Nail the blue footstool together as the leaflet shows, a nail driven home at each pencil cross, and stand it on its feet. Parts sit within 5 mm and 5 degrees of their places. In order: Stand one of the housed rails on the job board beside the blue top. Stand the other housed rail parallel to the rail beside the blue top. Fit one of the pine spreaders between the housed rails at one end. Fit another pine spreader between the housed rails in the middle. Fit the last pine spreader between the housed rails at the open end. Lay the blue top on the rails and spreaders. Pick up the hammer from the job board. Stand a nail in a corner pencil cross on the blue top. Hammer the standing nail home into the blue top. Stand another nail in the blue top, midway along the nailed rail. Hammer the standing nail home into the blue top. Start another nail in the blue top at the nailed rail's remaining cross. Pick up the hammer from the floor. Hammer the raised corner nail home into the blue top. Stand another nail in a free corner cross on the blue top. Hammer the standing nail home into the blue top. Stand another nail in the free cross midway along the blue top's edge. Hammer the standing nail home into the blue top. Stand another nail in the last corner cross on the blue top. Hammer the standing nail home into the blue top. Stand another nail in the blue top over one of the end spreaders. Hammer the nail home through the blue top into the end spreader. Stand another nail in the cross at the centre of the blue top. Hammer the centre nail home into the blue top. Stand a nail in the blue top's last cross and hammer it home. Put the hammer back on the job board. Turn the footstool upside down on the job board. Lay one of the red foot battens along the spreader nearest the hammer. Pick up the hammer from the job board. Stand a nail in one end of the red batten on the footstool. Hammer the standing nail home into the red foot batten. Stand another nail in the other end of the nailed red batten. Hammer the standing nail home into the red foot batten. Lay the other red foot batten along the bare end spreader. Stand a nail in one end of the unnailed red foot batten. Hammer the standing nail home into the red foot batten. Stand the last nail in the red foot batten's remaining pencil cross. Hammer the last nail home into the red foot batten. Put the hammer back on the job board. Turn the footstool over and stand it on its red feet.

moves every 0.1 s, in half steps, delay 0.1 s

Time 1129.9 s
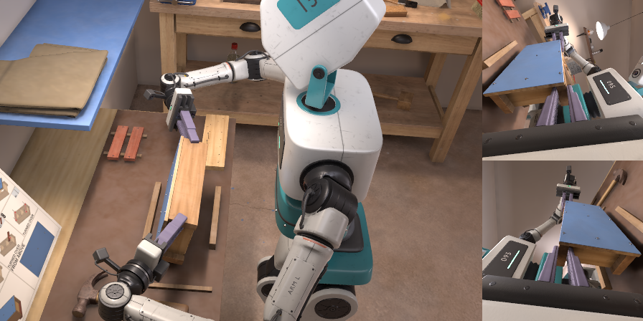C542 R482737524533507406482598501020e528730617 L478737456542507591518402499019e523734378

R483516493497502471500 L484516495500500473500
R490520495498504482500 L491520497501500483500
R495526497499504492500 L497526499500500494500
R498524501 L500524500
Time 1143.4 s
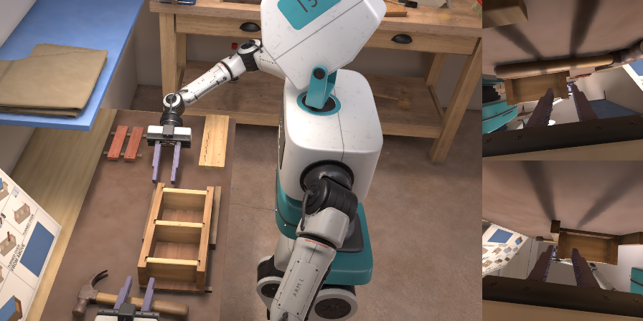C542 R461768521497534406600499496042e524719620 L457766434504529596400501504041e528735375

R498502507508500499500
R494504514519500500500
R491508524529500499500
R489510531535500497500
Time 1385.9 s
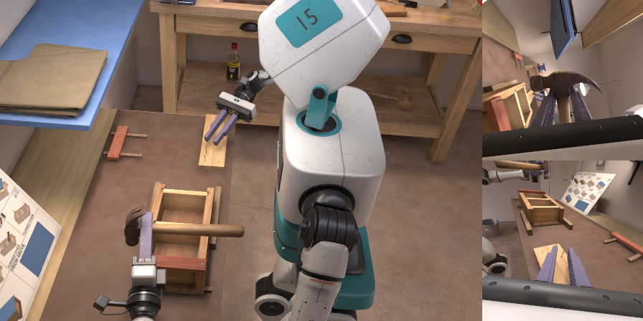C542 R493769570449534421416500555024e588702612 L461737450491488599494401488030e539752365

L510344480528498543500e484508516
L510312478537500545500
L509446495508502512500
L493634517472502465500
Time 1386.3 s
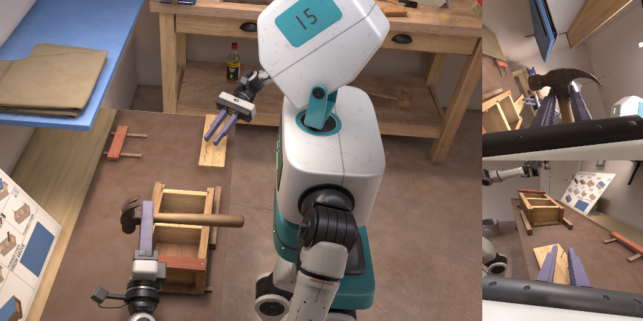C542 R493769571449534421416500555024e588702612 L462716447494473596515404475029e537753367

L487732525453500439500e521480472
L499548504492500488500e508494491
L510310480537500549500e481512519
L514308479532500549500e474508517
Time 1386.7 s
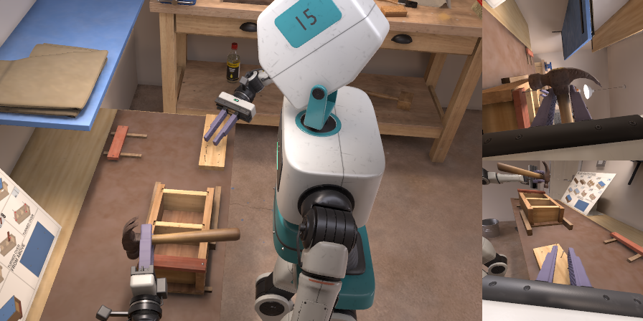C542 R493769570449534421416500555024e588702612 L461723448493478597508403479029e538753366

L506450494511500513500e493504504
L490638516476500464500e522494485
L487732525453500439500e522484478
L499548504492500488500e507496496
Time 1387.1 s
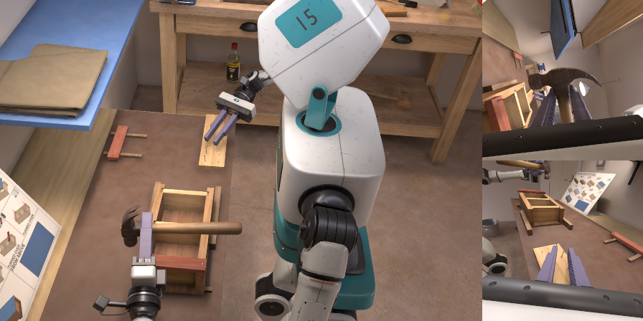C542 R493769570449534421416500555024e588702612 L461741450491492599492401491029e539752364

L510312480537500549500e481512519
L514310479534500548500e474510519
L506452494510500512500e494504506
L488640516476500464500e522494485
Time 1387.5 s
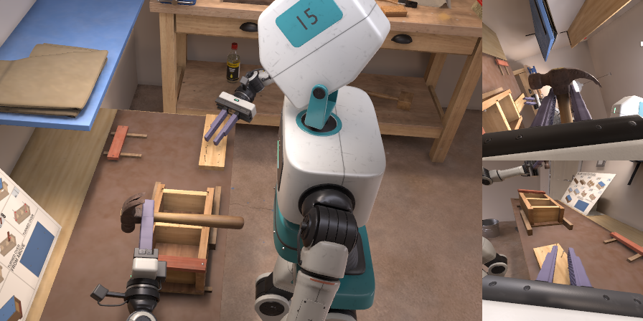C542 R493769571449534421416500555024e588702612 L462715447495474596514404475029e537753367

L485734526453500439500e522484476
L499548504490500488500e509496495
L512324479532500547500e485506513
L515372483505500530500
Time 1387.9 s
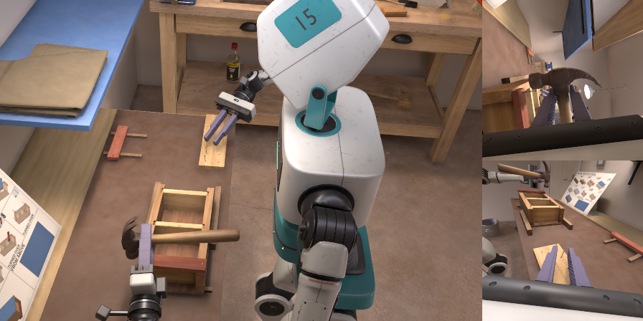C542 R493769570449534421416500555024e588702612 L461724448493480598507402480029e538752365

L507536496462500487500
L499576498466498477500
hold
hold
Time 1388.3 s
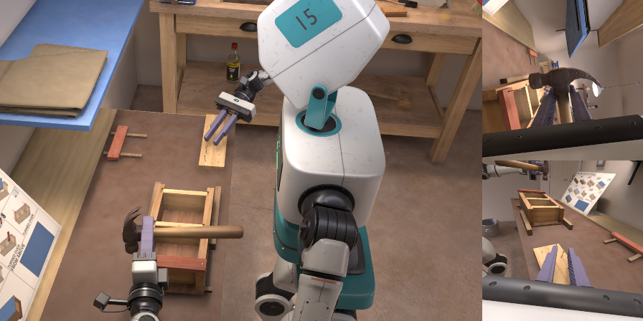C542 R493769570449534421416500555024e588702612 L462730447491499600499400499029e539745359

L501498502
L503496495499500509500
L518482465494500548500
L534466435491500591500
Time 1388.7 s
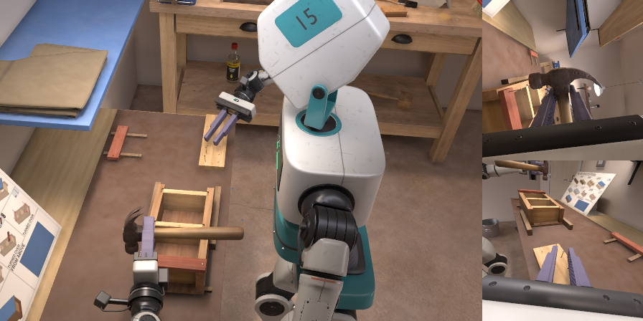C542 R493769571449534421416500555024e588702612 L464728444491500600515401501029e541745358

L533466433491500610500e533518506
L527474447490500614500e519528519
L521478460490500614500e507534529
L517482467490500606500
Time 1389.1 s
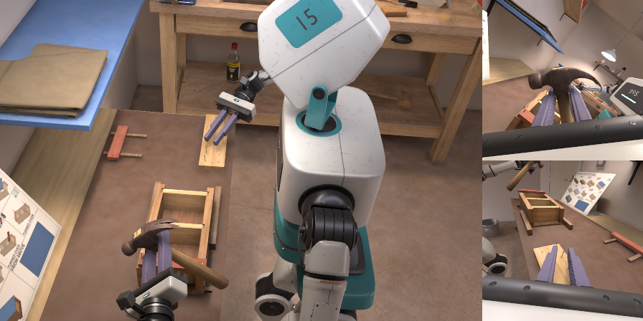C542 R493769570449534421416500555024e588702612 L470723432491500600584446508029e546751362

L511488482493500565500
L503496495498500521512
hold
L500498500500500500500
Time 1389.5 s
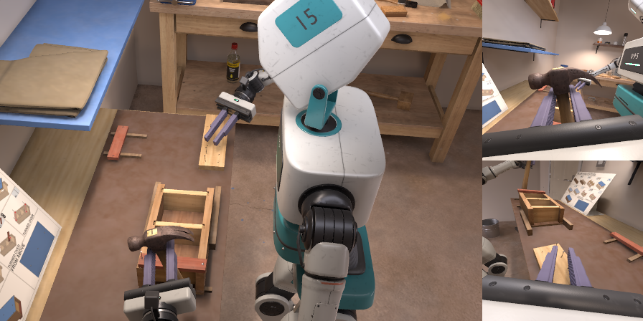C542 R493769570449534421416500555024e588702612 L471721429490500600596473509032e545753365

hold
L500496500500500500460
L500498500502500499460
L500498500502500499460
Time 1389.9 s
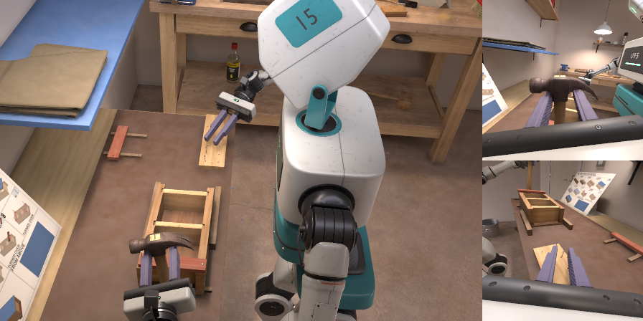C542 R493769570449534421416500555024e588702612 L471722429490501600596472509033e545753364

L501498502501500502467
L499498504500500494500
L495504516504500453500
L486512530509500409500
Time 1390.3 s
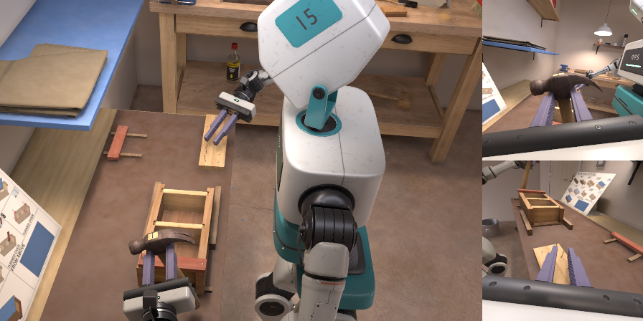C542 R493769570449534421416500555024e588702612 L470722431491501600591459509031e545752363

L480518538511500389500e496464468
L478518543510500388500e486462469
L471526560510500388500e471472482
L465532570511500396500e461484498
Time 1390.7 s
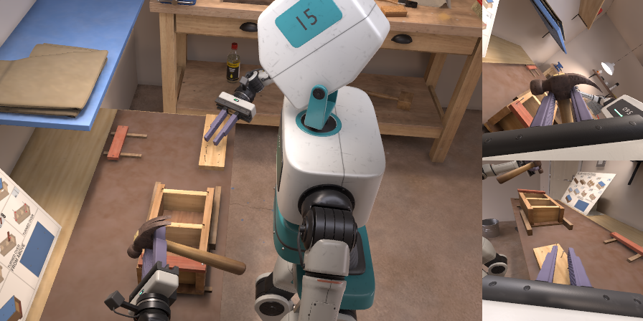C542 R493769570449534421416500555024e588703612 L465727441492500600528404503031e542745358

L475522548507500435500
hold
hold
L502496499
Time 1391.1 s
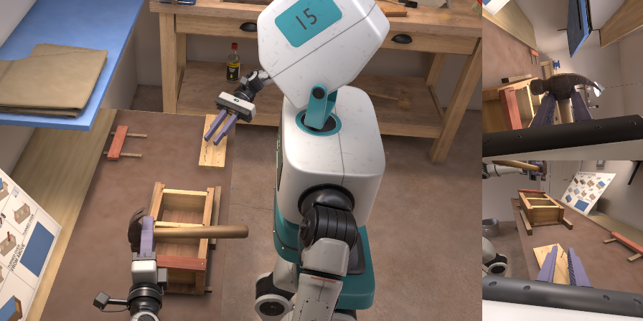C542 R493769570449534421416500555024e588702612 L462730447491500600500400500031e539744358

L501498502500500500500
hold
R499488498500500500486
R501466496
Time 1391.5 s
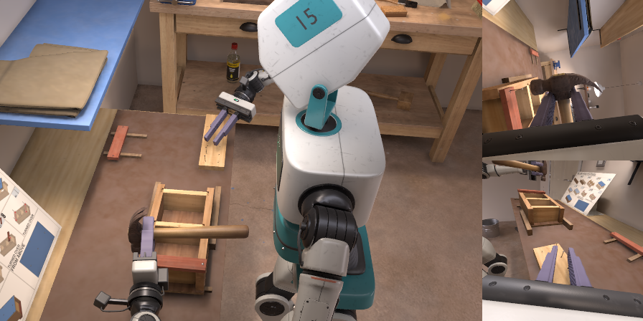C542 R493768570449534421416500555024e588702612 L462730447491500600500400500031e539744358

R498454480500496500476
R491454452500494500500
R485466425500492500500
R481480407500490500500
